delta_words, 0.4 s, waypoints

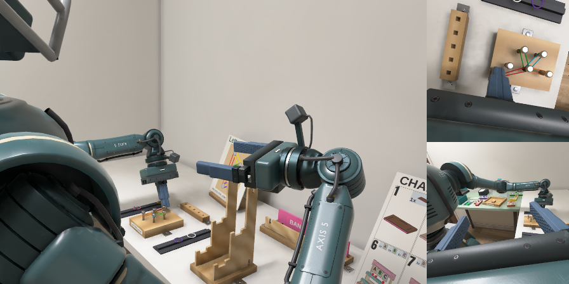R 24 190 630, -82 7 56, 56 -9 83, 110. L -135 483 1070, 25 91 -34, -79 -1 -61, 0. Base. Camera 530, 1 25 97, 100 -3 0

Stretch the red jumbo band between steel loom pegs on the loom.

R right 0 L right 12 up 31 near 9 tipaway 0 B500500500
